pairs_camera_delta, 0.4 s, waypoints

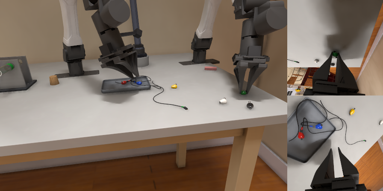R -30 -68 608, 35 90 26, 84 -18 -51, 18. L 307 -17 588, -9 100 2, 95 9 -30, 15. Camera 1047, -4 -92 -40

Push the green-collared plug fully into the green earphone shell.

R: position x=+0 y=+0 z=+0 | L: position x=-29 y=-64 z=+28 rotation rx=-1.0 ry=-11.0 rz=-4.7 grip=-10
